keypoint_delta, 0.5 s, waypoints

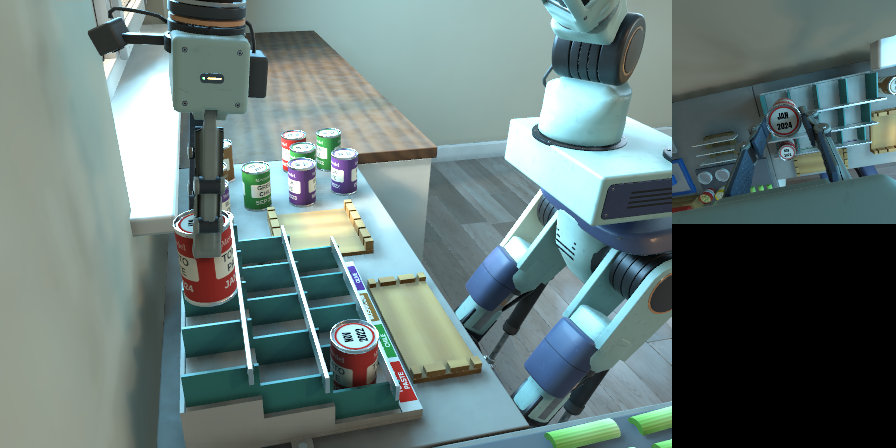R -129 267 493, -12 99 -3, -28 -1 96, 53. Base. Camera 1299, 0 48 88, 100 0 0

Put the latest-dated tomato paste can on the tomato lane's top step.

R501532481497500510502501484 B500500500
